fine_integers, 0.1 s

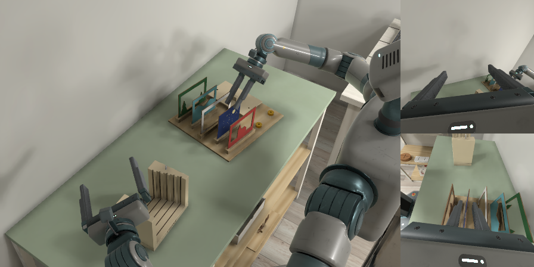R 597 -243 165, 10 68 -72, 99 -15 -1, 30. L 569 436 408, 77 -63 -11, -54 -74 41, 128. Base. Camera 32 896 1223, 38 -61 -70, -83 -55 4
59683,-24336,16474,-19205,-16516,-7643,3006,56918,43639,40764,19193,-2501,14692,12800,0,0,0

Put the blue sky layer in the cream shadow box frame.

59732,-24364,14983,-19203,-16516,-7636,3006,56927,43632,40768,19194,-2503,14691,12800,-21,-7,1
